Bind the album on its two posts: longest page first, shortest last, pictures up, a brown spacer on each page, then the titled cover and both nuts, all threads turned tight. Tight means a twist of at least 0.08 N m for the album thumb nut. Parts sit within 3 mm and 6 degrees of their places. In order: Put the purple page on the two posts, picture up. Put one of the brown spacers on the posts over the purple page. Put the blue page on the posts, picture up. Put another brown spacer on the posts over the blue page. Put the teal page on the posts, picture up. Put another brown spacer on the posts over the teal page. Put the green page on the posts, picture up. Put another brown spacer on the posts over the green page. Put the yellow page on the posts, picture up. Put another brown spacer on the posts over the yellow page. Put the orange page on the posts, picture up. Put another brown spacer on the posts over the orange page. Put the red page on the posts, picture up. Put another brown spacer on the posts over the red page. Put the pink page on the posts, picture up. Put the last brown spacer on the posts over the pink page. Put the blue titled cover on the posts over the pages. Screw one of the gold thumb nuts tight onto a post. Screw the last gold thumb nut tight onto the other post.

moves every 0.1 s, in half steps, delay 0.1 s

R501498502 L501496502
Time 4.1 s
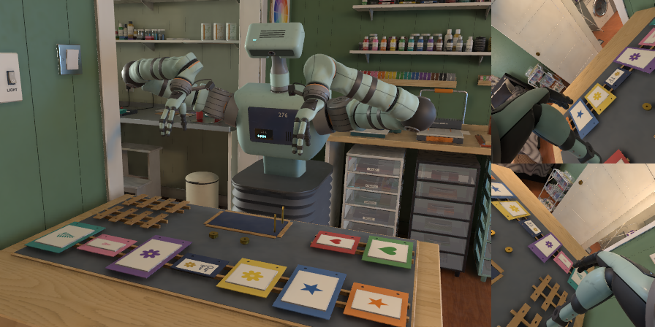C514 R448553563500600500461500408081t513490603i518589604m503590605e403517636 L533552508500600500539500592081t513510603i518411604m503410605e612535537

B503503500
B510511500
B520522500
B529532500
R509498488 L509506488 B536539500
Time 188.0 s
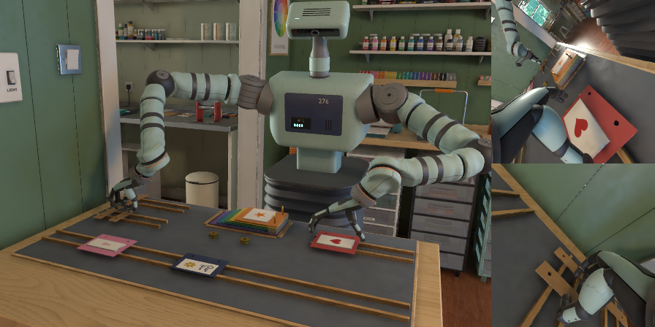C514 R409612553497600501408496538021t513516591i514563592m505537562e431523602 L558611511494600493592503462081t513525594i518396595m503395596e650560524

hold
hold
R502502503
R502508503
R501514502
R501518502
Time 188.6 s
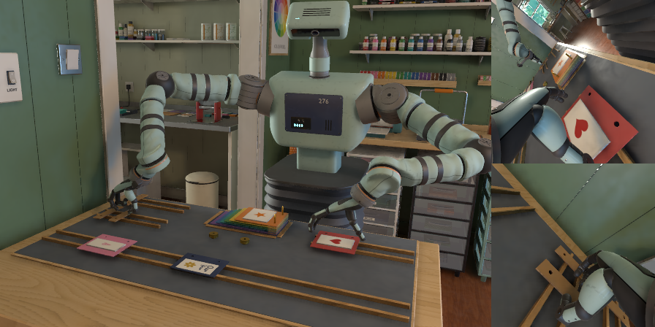C514 R409614553496600501408496538021t513516591i514563592m505537562e431523602 L558611511494600493592503462081t513525594i518396595m503395596e650560524

R503516500
R503510500
hold
hold
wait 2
Rt500503500i500497500
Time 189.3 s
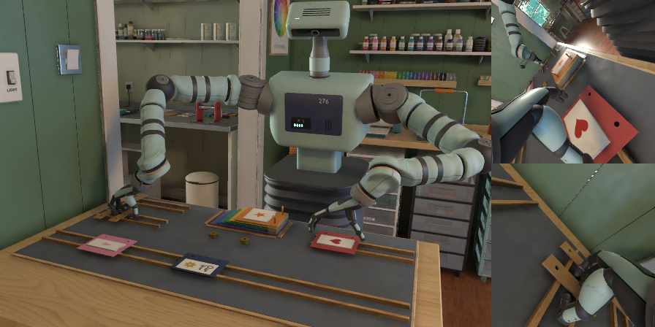C514 R409618553497600501408496538021t513516591i514563592m505537562e431526600 L558611511494600493592503462081t513525594i518396595m503395596e650560524

Rt501505500i501495500
R501498502
Ri501495500
Rt500502500i500495500
Rt500502500
Rt500501500i500499500
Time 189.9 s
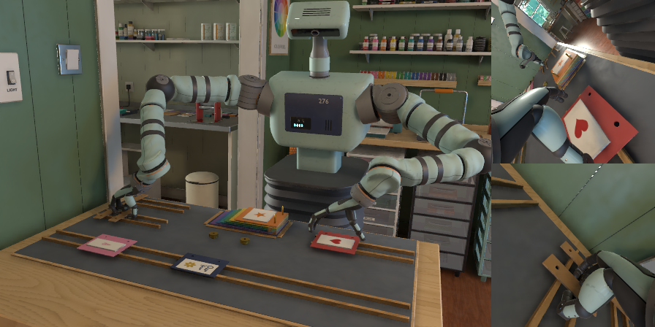C514 R409618553496600501408496538013t514521591i515556592m505537562e431526600 L558611511494600493592503462081t513525594i518396595m503395596e650560524

Rt500500499i500498499
Rt500502498i501496498m500500497
Rt500502499
Rt500504499i500496499
Ri500496499m500500497
hold
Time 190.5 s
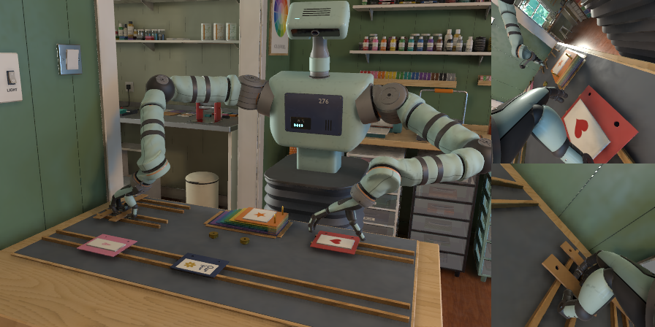C514 R409618553497600501408496538011t514522590i515554591m505537559e431526600 L558611511494600493592503462081t513525594i518396595m503395596e650560524

Rm500500497
R501494502m500500497
R501486502
R504476502
R513460500
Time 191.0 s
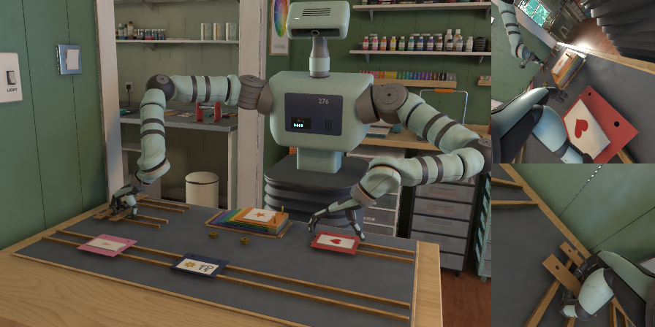C514 R410616553497600501408496538011t514523590i514555592m505537555e431524601 L558611511494600493592503462081t513525594i518396595m503395596e650560524

R529448498
R549444495
R570448492 L501498502
R586462490
R594478488
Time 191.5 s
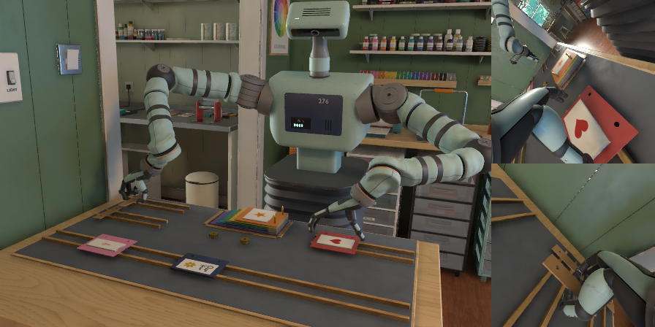C514 R420604552496600501408496538011t514523590i514555592m505537555e432517601 L558611511494600493592503462081t513525594i518396595m503395596e650560524

R599488487
R603494487
R604498488
R603498489
R601498488
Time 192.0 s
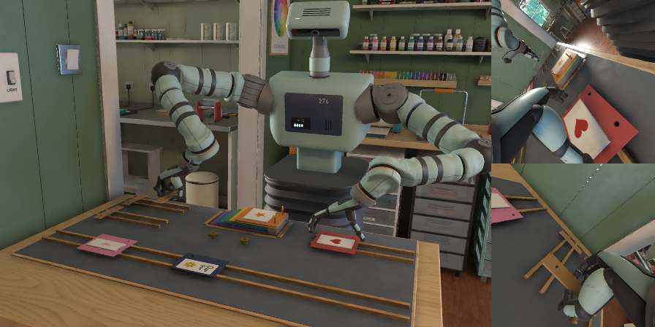C514 R450602548496600501408496538011t514523590i514555592m505537555e440516586 L558611511494600493592503462081t513525594i518396595m503395596e650560524

R603498487
R601498488
R601498488
R603498489
R603498489
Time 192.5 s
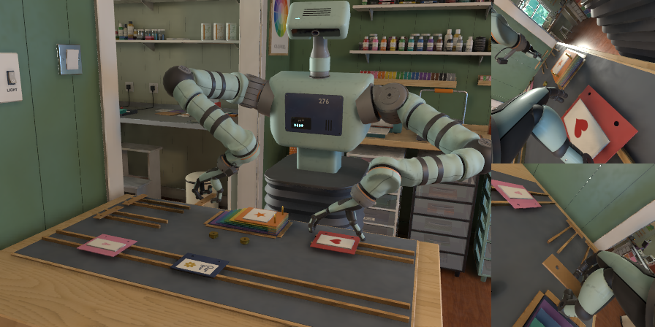C514 R478602544496600501408496538011t514523590i514555592m505537555e455520569 L558611511494600493592503462081t513525594i518396595m503395596e650560524

R601496488
R600496489e567526456
R600498489
R597500489
R584502491
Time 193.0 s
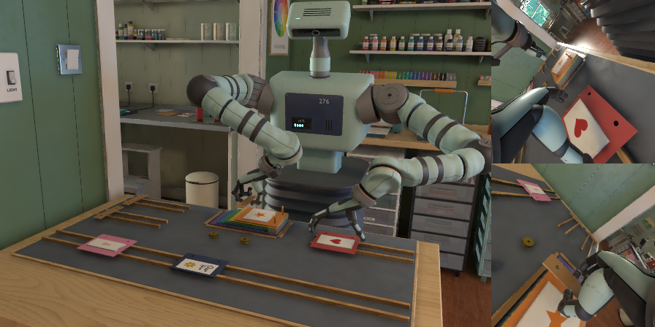C514 R506602541496600502408496538011t514523590i514555592m505537555e475525557 L558611511494600493592503462081t513525594i518396595m503395596e650560524

R568504493
R543506497
R520506500
R506502501
R501498502499500498500
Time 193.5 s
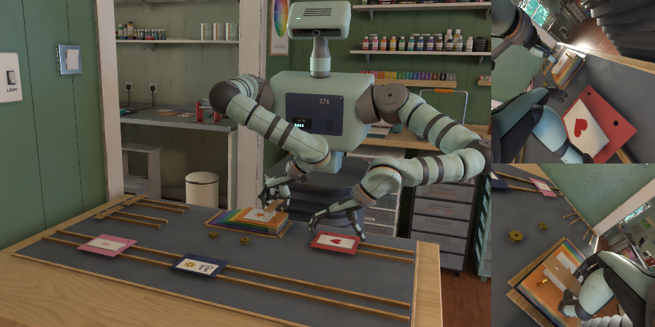C514 R519604539496600502408496538011t514523590i514555592m505537555e484528554 L558611511494600493592503462081t513525594i518396595m503395596e650560524

hold
hold
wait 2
R497498502
R495498504
hold
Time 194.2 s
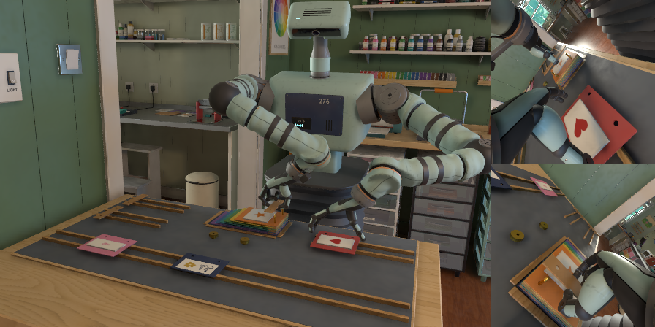C514 R519604539497600501408496538011t514523590i514555592m505537555e484528554 L558611511494600493592503462081t513525594i518396595m503395596e650560524

hold
R498496501
hold
R506498501 L498500501
R519502495501500502500 L498504501
R522504496502502503500 L500510503
R512502499 L500518503
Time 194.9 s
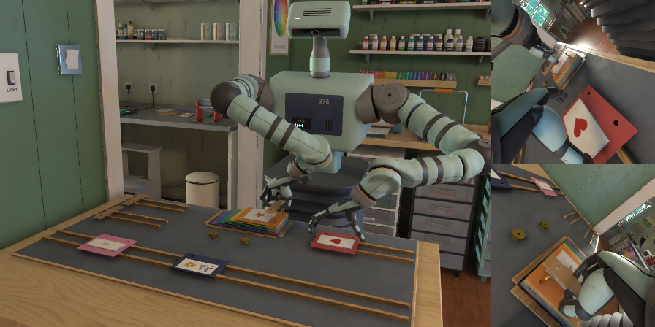C514 R521604538496600502408496538011t514523590i514555592m505537555e486528554 L558612511494600493592503462081t513525594i518396595m503395596e650560524

R501502502 L498520501
R498502504 L498514501
R498502504 L498506501
R500502503
R500502503 L500498503
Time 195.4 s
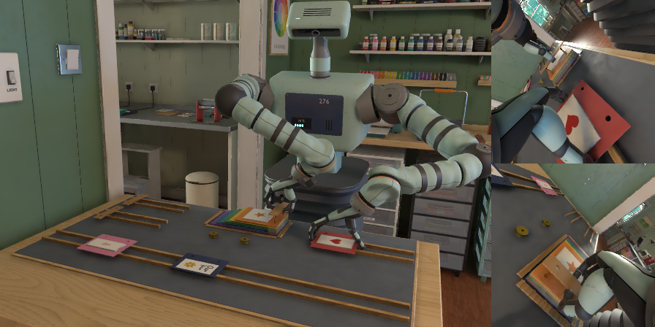C514 R522606538495600503408495539011t514523590i514555592m505537555e488529553 L558617510494600493592503462081t513525594i518396595m503395596e649563525

hold
R498500501
hold
Rt500501500i501495498m500501499
R501498504
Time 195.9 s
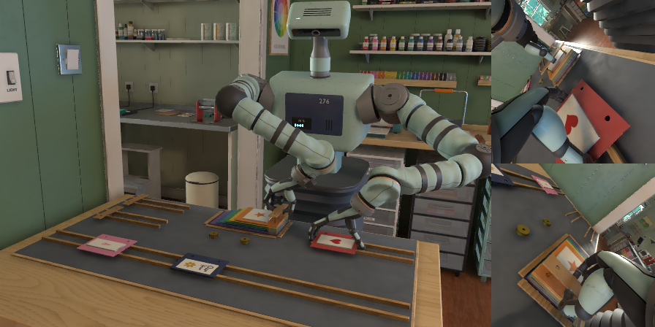C514 R522606538495600503408495539011t514523590i514555592m505537555e488530553 L558617510494600493592503462081t513525594i518396595m503395596e649563525

R501502504
R500506503
R498506501
R497504500
R498502501
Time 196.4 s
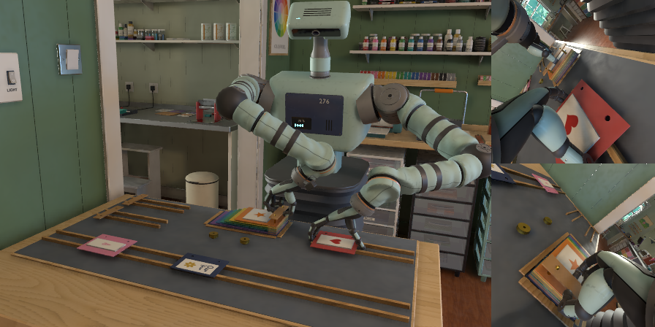C514 R523608538495600503408495539011t514522591i515554591m505538554e489531553 L558617510494600493592503462081t513525594i518396595m503395596e649563525

hold
hold
R500498503
Rt500504498i500497499
R498498504i500498500
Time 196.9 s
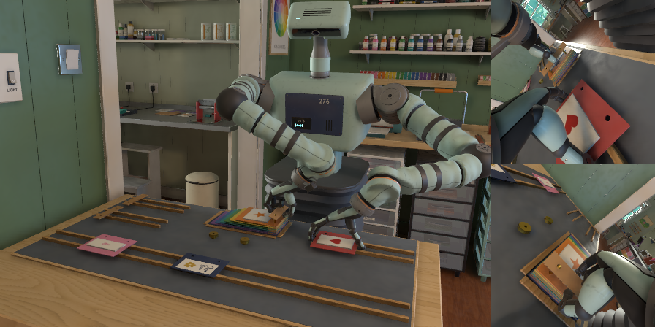C514 R523609538495600503408495539009t514523591i515550590m505538554e489532553 L558617510494600493592503462081t513525594i518396595m503395596e649563525

R498500504i500498500
R497500502t500503499
Rt500501500i500500501m500499501
R497498502m500499502
Ri500501501m500499503
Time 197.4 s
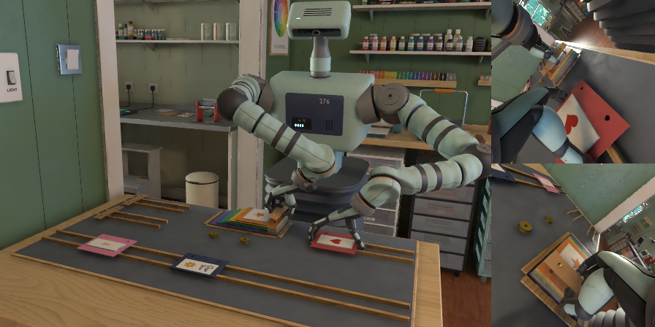C514 R523609538495600503408495539005t514525590i515549591m505537554e489532553 L558617510494600493592503462081t513525594i518396595m503395596e649563525

Rt500501500i499505501m500500506
Rm500500506
Rm500500506
Ri500501500m500500504
hold
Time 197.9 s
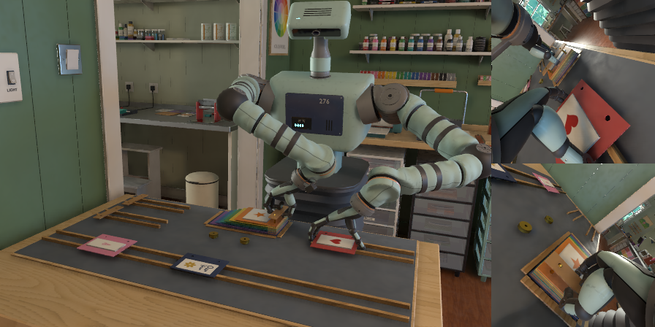C514 R522609538495600503408495539007t514525591i515554592m505536562e489532553 L558617510494600493592503462081t513525594i518396595m503395596e649563525

Rm499500500
Rt500496500i500504500
Rt499491501i499509500m500500499
Rt499490501i499510500
Rt499491501
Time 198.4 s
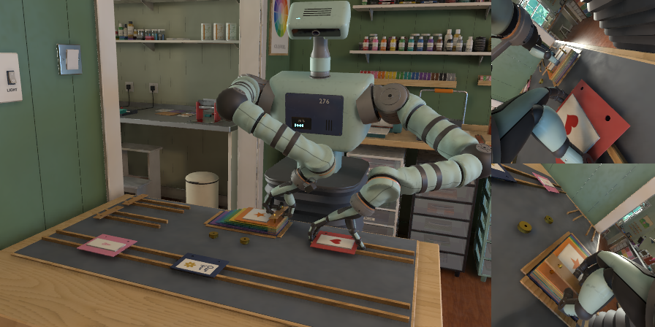C514 R522609538495600503408495539015t514520591i514559592m505536562e489532553 L558617510494600493592503462081t513525594i518396595m503395596e649563525

Rt499496499
hold
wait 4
R500496503
R500488503
R500480503
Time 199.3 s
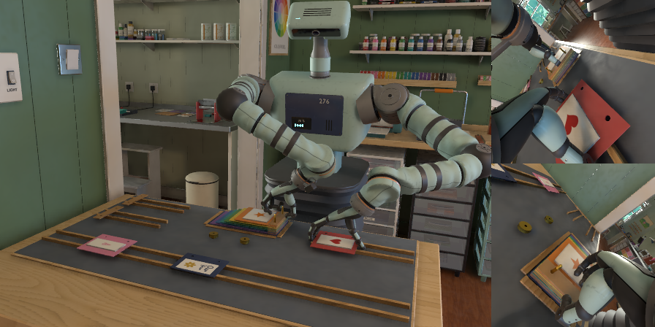C514 R523609538495600503408495539023t513515590i514564592m505536562e489531553 L558617510494600493592503462081t513525594i518396595m503395596e649563525

R498470501
R500464503
R500468503
R500478503
hold
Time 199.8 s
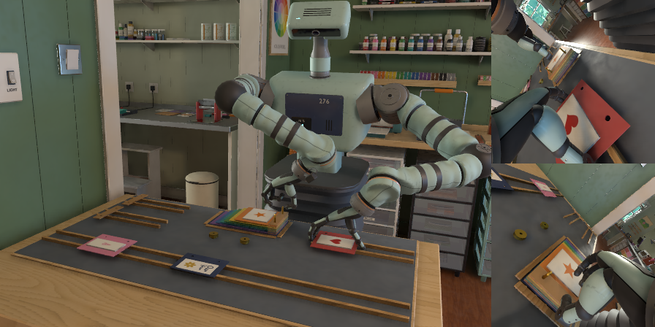C514 R523602538495600502408495539023t513515590i514564592m505536562e488526553 L558617510494600493592503462081t513525594i518396595m503395596e649563525

hold
hold
L498496504
hold
L500496503
hold
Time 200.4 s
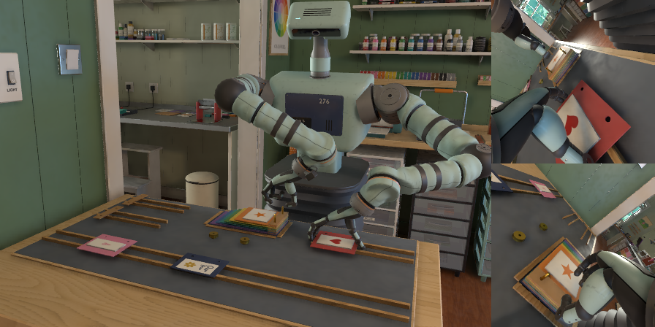C514 R523601538495600503408495539023t513515590i514564592m505536562e488526553 L558617511494600493592503462081t513525594i518396595m503395596e649563525

hold
Rt501501500i500499499 Lt500497501i500502501m500503502
Rt500502500i500497499 Lt500495503i500504503m500505503
Rt501501500i500499500 Lt500496503m500505504
Rt500501500i500498500 Lt500497503i500503503m500505504
Ri500501500 Lt500502499i500500499m500501500
Lt500501499i500500499
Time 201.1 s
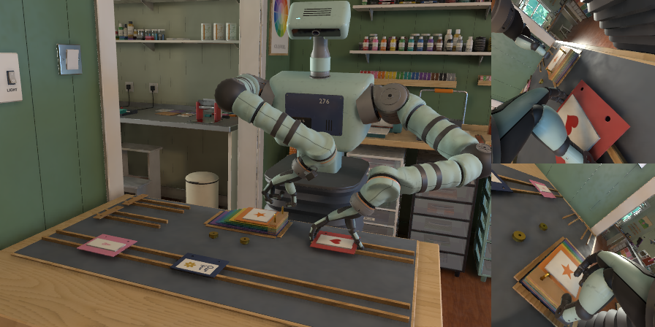C514 R523601538495600503408495539021t514516590i514562591m505536562e488526553 L558616511494600493592503462081t512523597i518399597m503400600e649563525

R495496504i500501500 Lt500499500i500503501m500502500
R484492509 Lt500496501i500503502m500503501
R469486516
R447482526 Lt500498501
R424480536 L497494502m500503501
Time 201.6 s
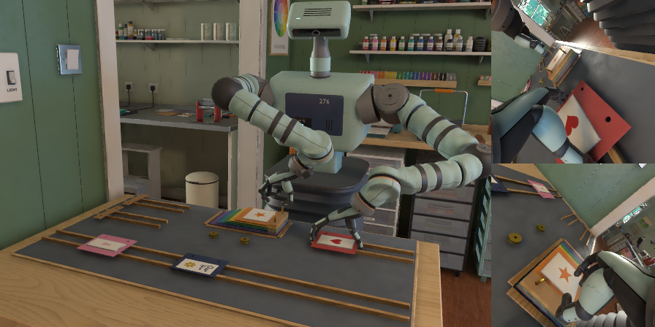C514 R518599540495600502408495539021t513516590i514563591m505536562e481523555 L558617511494600493592503462081t513521597i518400597m504400599e649563525

R409484542e413484534 L497492502
R404492546 L500492503
R402496547500500500500 L500490503
R402498547 L500488503
R402498547 L500486503
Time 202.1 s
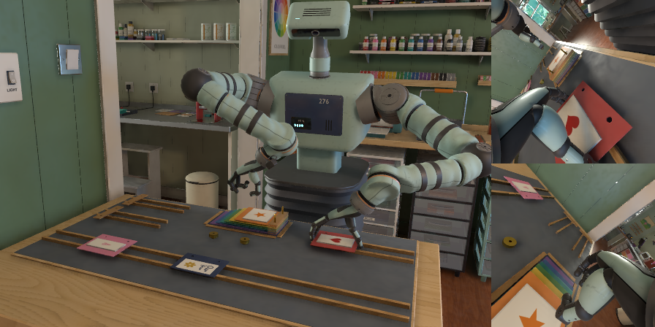C514 R493597551496600502408496539021t513516590i514563591m505536562e457518567 L558615511494600493592503462081t513521597i518400597m504400599e649562525

R402498547 L500484503
R401498545 L500486503
R401498545e434484581 L501486502
R402498547500500500500 L501480502
R402498547 L500474503t498500500
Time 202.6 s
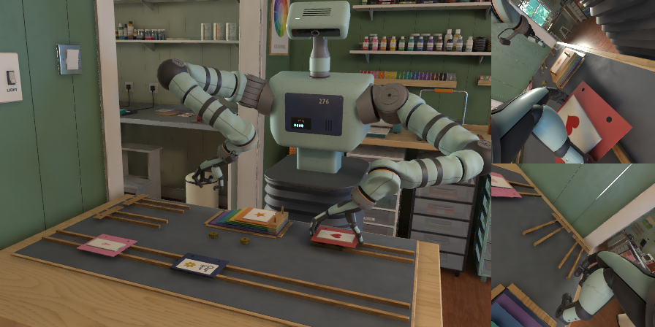C514 R466597563497600502408496539021t513516590i514563591m505536562e439513589 L558612511494600493592503462081t513521597i518400597m504400599e650560524

R402496547 L498468504
R402496547 L498464504500502500500
R404496546 L494464505500508500500
R403498544 L489468509500512500500
R403502544500498500500 L483472513500516500500
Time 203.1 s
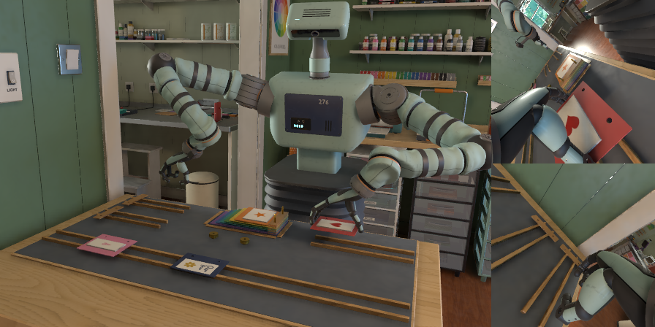C514 R439597575497600502408497539021t513516590i514563591m505536562e430509616 L557604511494600493591503458081t512522597i518400597m504401599e649556522

R404508543 L478476517500520500500
R410522541 L475482519500524500500
R419536539 L471486522500526500500t501500500
R433548531 L470488520500528500500
R449552522 L470490520500528500500
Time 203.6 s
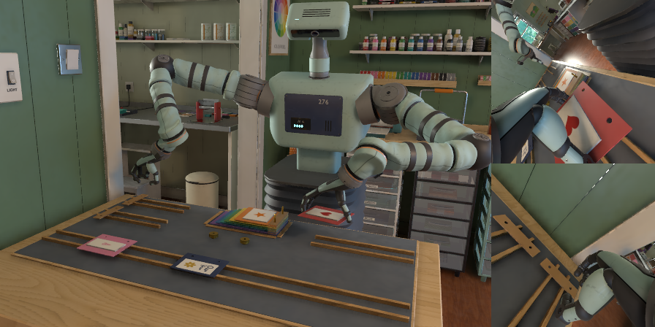C514 R415604586498600502408497538021t513516590i514563591m505536562e428513631 L550599516493600494580503440081t512522597i518400597m504401599e640556517

R470540513 L470494520500528500500
R488524507 L471496522500528500500
R497508502 L473496523500528500500
L471496522501528502500
L471496522501528502500
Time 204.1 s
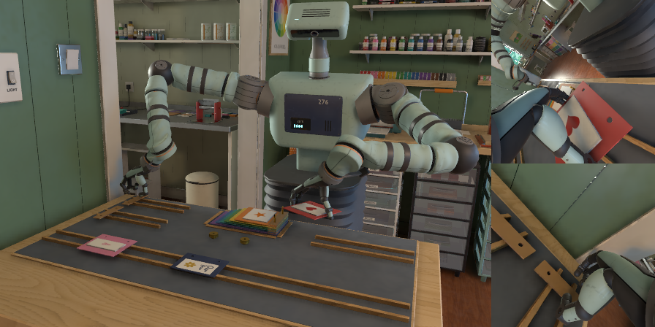C514 R409613589497600502408497538021t513516590i514563591m505536562e427515630 L542598521492600496563502422081t513522597i518400597m504401599e630557514

L471498522500528500500
L471498522500526500500t499499500i500501501m500503501
L471496522500526500500
L471496522498528501500
L471496522498528501500
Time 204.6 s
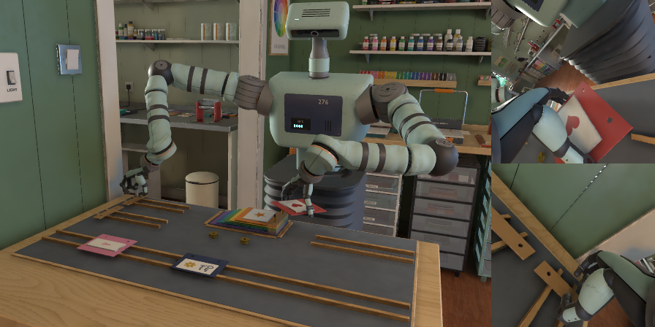C514 R409612589497600502408497538021t513516590i514563591m505536562e427515630 L532598527491600499538503407081t513522597i518400598m503401600e613558511

L473496521500528500500
L473498521500528500500
L471498522500528500500
L471496522500526500500
L471498522498526501500
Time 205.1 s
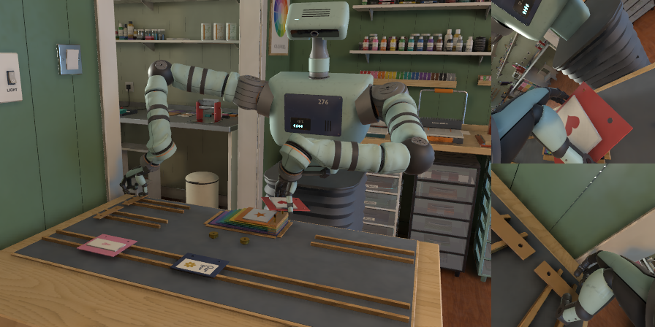C514 R409612589497600502408497538021t513516590i514563591m505536562e427515630 L524598533492600502511503401081t513521597i518400598m503401600e598557512

L471498522498528501500
L473500521500528500500
L472502519500528500500
L470502520500528500500
L471504522500526500500
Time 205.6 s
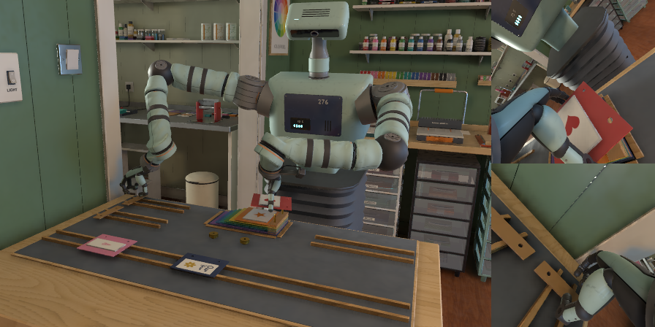C514 R409612589497600502408497538021t513516590i514563591m505536562e427515630 L515599539492600504484503401081t513521597i518400598m503401600e583555515

L475504519498524501500
L479506519500522503500
L484508515498518501500
L489506511500514500500
L495504506500508500500
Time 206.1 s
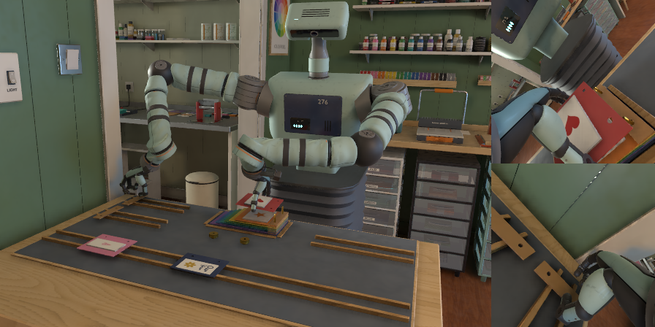C514 R409612589497600502408497538021t513516590i514563591m505536562e427515630 L509602543493600505464503407081t513521597i518400598m503401600e572555520

L498504504
hold
hold
hold
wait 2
R506496501 L506496501500502500500
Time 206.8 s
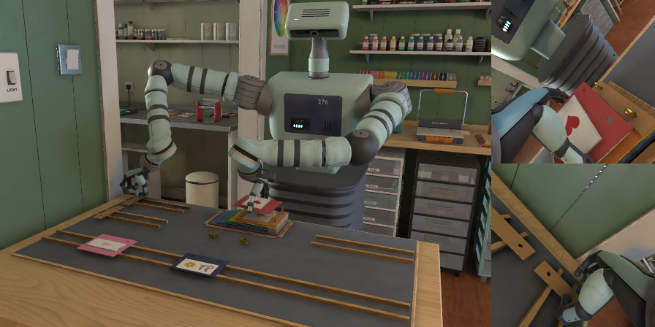C514 R409612589497600502408497538021t513516590i514563591m505536562e427515630 L508603544493600506462503407081t513521597i518400598m503401600e571555521

hold
hold
R503496500 Lt498499500
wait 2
L506498498
L510498497500500497500
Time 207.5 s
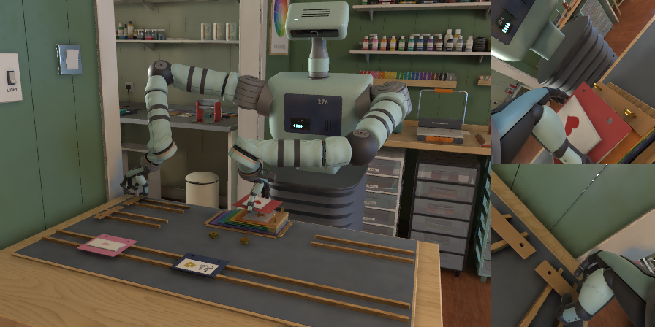C514 R409612588497600502408497538021t513516590i514563591m505536562e427515630 L508603544494600506461503408081t512521596i518400598m503401600e571555521

L516498495500500493500t500499501
L521498491498500491500
L518498491497500492500
L512498496
L507502500499500498500
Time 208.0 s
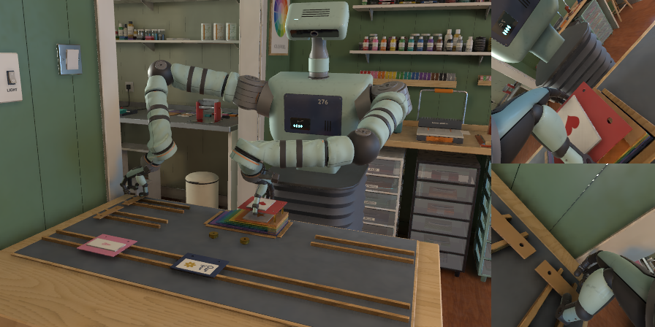C514 R409612588497600502408497538021t513516590i514563591m505536562e427515630 L512603541500600504462504408081t512521597i518400598m503401600e573554520

L506504501
L504506502
L501508502
L501510502
L503508500
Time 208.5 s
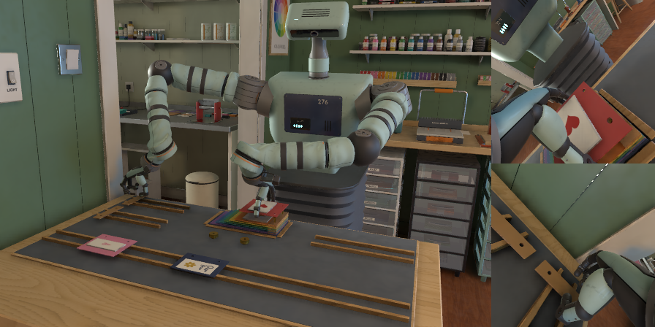C514 R409612588497600502408497538021t513516590i514563591m505536562e427515630 L512605541500600504462504408081t512521597i518400598m503400600e573555520

L503506500
hold
L504500502t501500500
hold
hold
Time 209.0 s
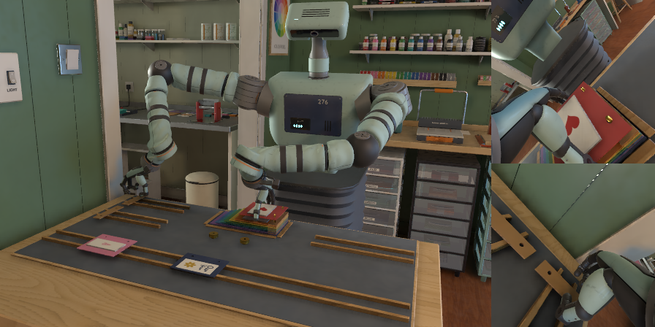C514 R409612588497600502408497538021t513516590i514563591m505536562e427515630 L513607541500600504462504408081t512521597i518400598m503400600e572556521

L503498500
L501498502
L502500503
L501502502t498499500i500501500
L503502500
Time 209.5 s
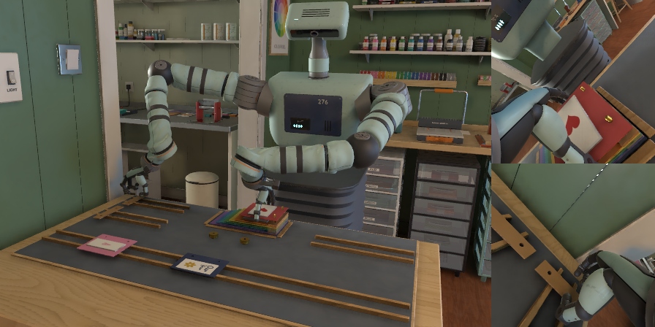C514 R409612588497600502408497538021t513516590i514563591m505536562e427515630 L513608542500600504462504408081t513521597i518400598m503401600e572556521

L503500500
hold
hold
R503500500 L503498500
R503506500 L503500500500500503500
R503514500 L504502502501500504500
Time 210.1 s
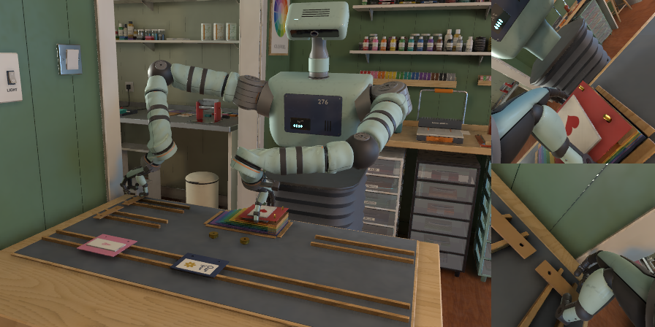C514 R409613588497600502408497538021t513516590i514563591m505536562e427516629 L512609541500600504462504408081t512521597i518400597m504400600e573557521

R503518500 L504500502501500504500
R503514500
R502508499 L503498500500500503500
hold
hold
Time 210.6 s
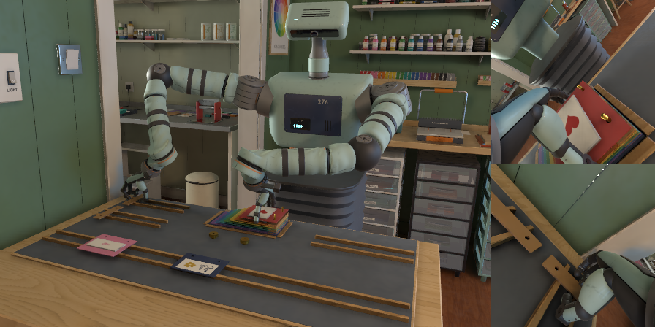C514 R409618588497600502408497538021t513516590i514563591m505536562e427518626 L513609541497600504462503408081t512521597i518400597m503400600e574558521

R502496503
hold
hold
hold
Rt501505500i501495500 Lt500500501m500502500
Ri501490500 Lt500499500i500500501m500500501
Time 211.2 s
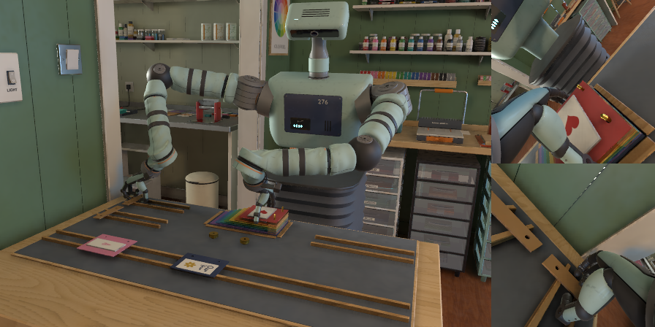C514 R409618588497600502408497538021t513516590i514563591m505536562e427518626 L513609541497600504462503408081t512521597i518400597m503400600e574558521

Ri500495500 Lt499501499i500499499m500499499
Ri500495500 Lt499502498i500498498m500498498
Lt499503498i500497498m500498498
Rt500498500i500499500 Lt500503498i500497498
Rt499500499i500498499 Li500499499m500497498
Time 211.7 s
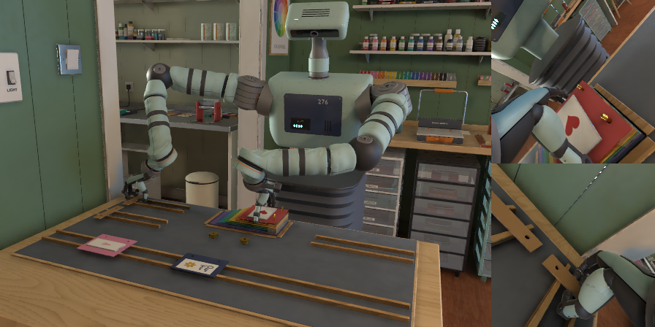C514 R409618588497600502408497538012t514521590i514555592m505536562e427518626 L513609541497600504462503408081t511523596i518397596m503398598e574558521

Rt500502499m500500497 Lt502501499
hold
Rt501503499i501496499
Rt500503500m500500497 L503492500
L503484500t500501500
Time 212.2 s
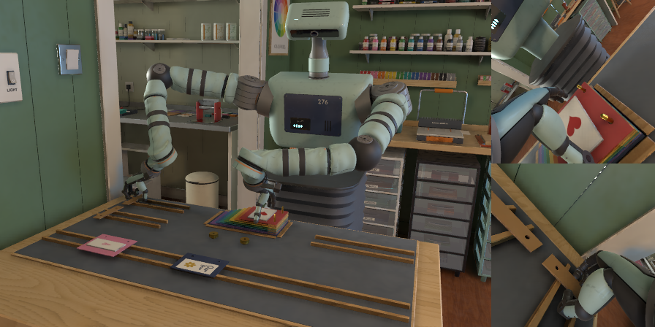C514 R409618588497600502408497538011t515522590i515555591m505536559e427518626 L513609541497600504462503408081t513525594i518396595m503395596e574558521

Rm500500497 L508472497500496500500
Ri500496499m500500497 L516462488500490500500
R503490500 L526458475500482500500
R503482500 L536460465500472500500
R509468498 L543468457501466502500
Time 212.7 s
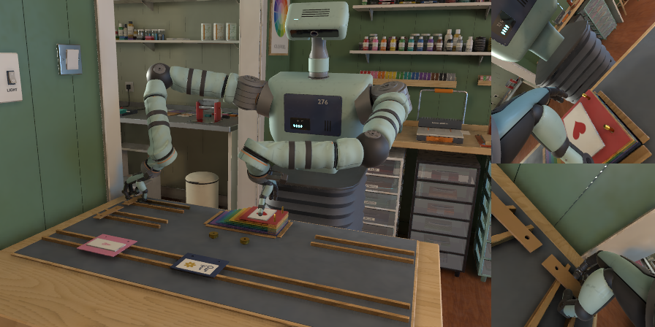C514 R409617588497600502408497538011t514522591i514555592m505536555e427518627 L515602538496600504469502405081t513526594i518396595m503395596e579554517

R520452493 L545478453501464502500
R536444485e506476498 L546486452500464500500
R556446477 L546494452500464500500
R571454471 L546498452500462500500
R582468465 L545498450500462500500
